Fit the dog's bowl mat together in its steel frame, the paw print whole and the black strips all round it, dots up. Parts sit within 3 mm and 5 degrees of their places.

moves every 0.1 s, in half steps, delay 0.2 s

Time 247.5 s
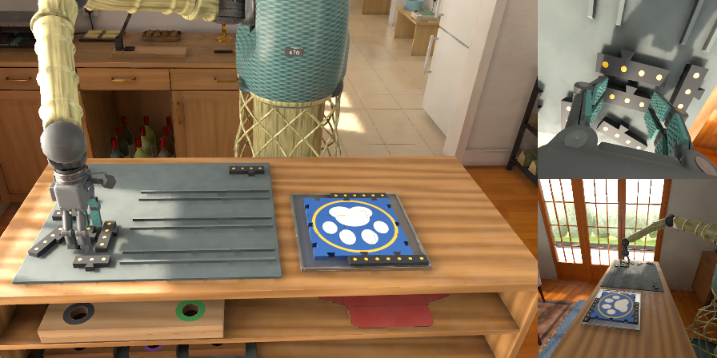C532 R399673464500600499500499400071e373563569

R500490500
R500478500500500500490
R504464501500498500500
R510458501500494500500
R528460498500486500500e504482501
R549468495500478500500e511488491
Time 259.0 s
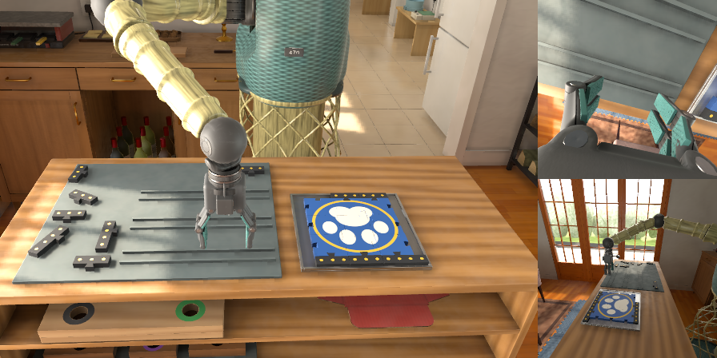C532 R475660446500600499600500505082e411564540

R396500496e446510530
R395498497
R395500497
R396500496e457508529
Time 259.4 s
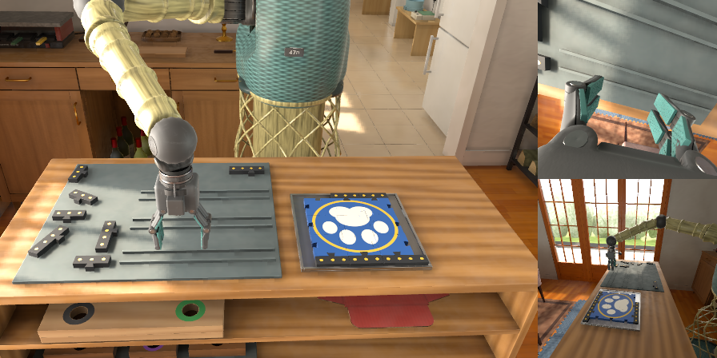C532 R452660445500600499600500505082e399565547

R399498495e461514524
R406500496e466510524
R415504498e472508521
R425508499e476514516
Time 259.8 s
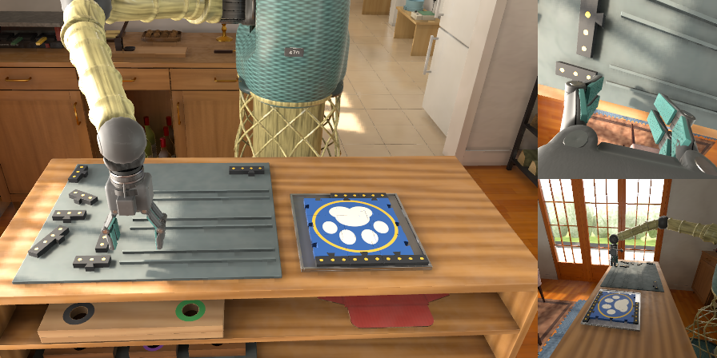C532 R429661444500600499600500504082e390567553

R434512497
R446518499
R457522498
R467522498
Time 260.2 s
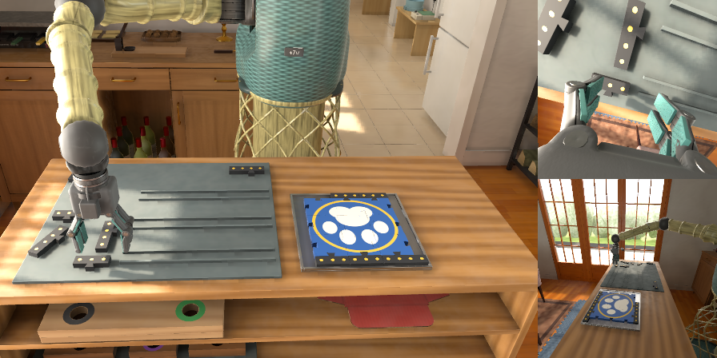C532 R414664444500600499600500504082e386570556

R480516499
R489512501
R494506500
hold
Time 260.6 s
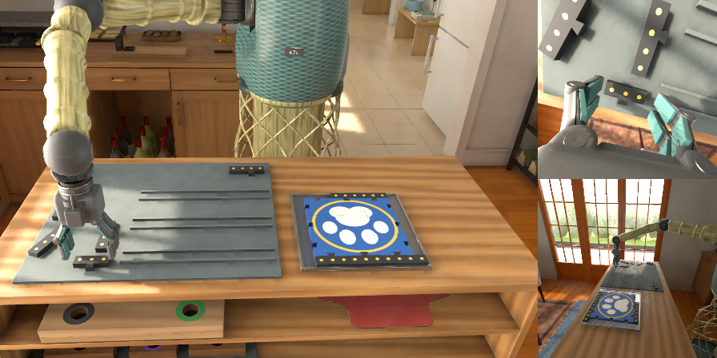C532 R409668443500600499600500504082e385573556

hold
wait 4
R503498503
hold
hold
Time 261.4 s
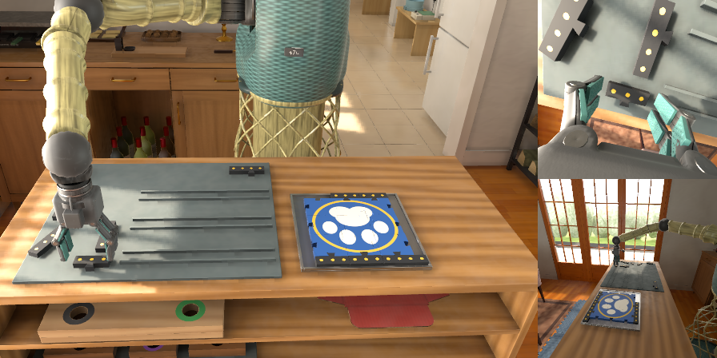C532 R409668443500600499600500504082e385573556

hold
R500504500
R502510501
R502514501
R503516500
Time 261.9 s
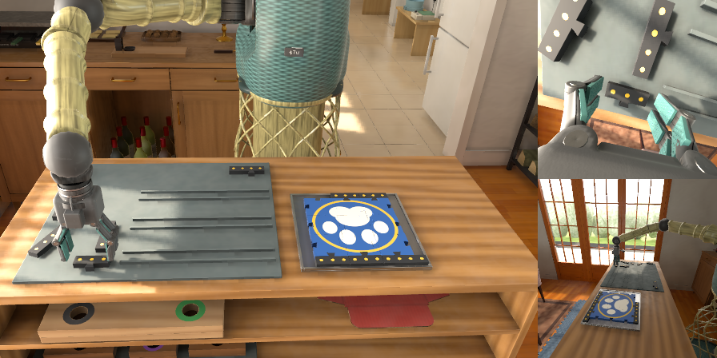C532 R409669444500600499600500504082e385573556

R503514500
R502512501
Re497510500
hold
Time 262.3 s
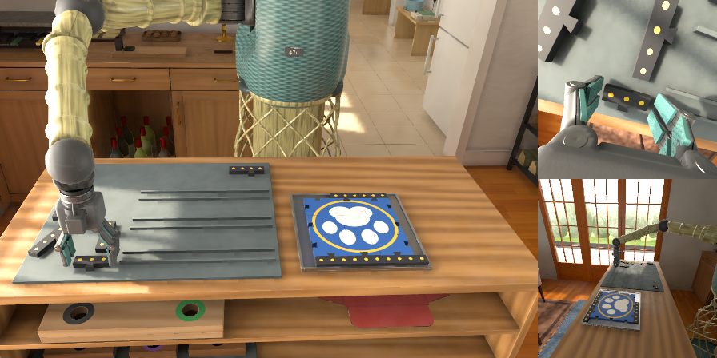C532 R409672444500600499600500504083e386574555

hold
hold
R503500500500500500482
hold
hold
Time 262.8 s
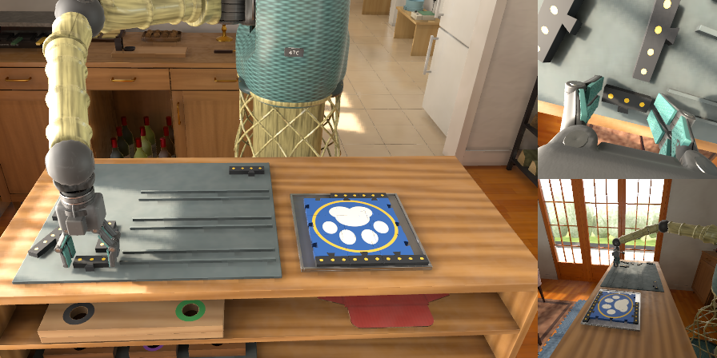C532 R409673444500600499600500504082e385575555

hold
hold
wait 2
R502500501500500500490
hold
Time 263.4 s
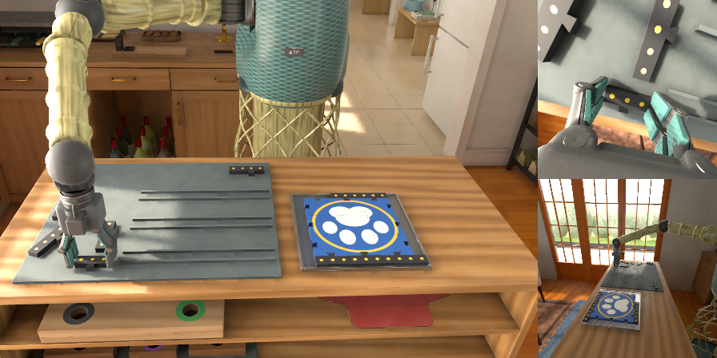C532 R409673444500600499600500504071e385575555

hold
hold
hold
R500490500
R500478500
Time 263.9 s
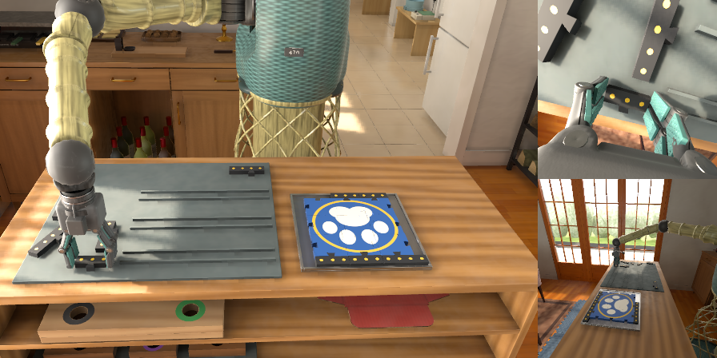C532 R409672444500600499600500504070e385575555

R502464501
R502458501
R504458501500498500500
R509466505500494500500
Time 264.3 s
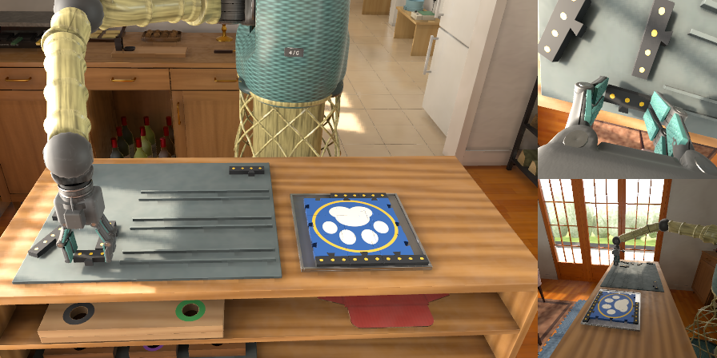C532 R409666444500600499600500504070e385572556

R525476511500484500500e494490508
R543486521500476500500e492496506
R566492530502472501500e496492505
R581496537501470498500
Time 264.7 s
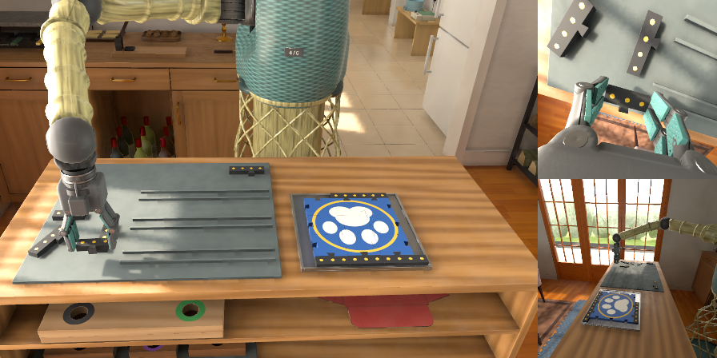C532 R414661446500600498599500516070e383569558

R594498543501468498500
R596498545501468498500e505488497
R597498543500468500500e509492492
R596500545500468500500e512488492
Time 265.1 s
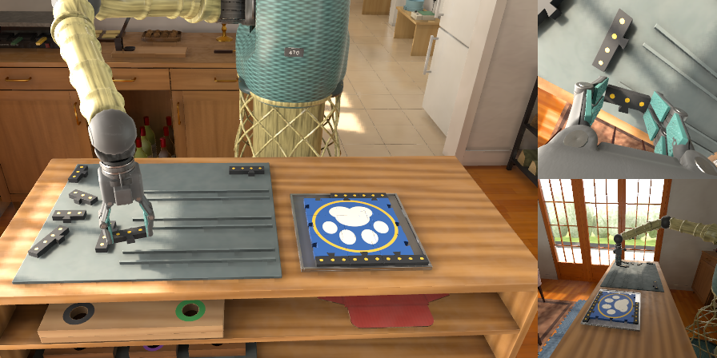C532 R433660455500600499592501538070e384565558

R596498545501468498500e515492489
R594498543501470498500e516494487
R596498542501468498500e523492483
R597498543501468498500e527490481
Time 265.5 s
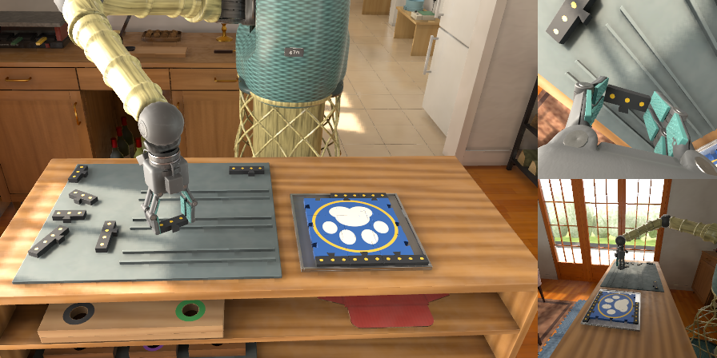C532 R454660465500600499580501560070e387563556

R596498545500468500500e527494481
R594498543500468500500e532492478
R594500543501468498500e538492474
R596500542501470498500e538496474
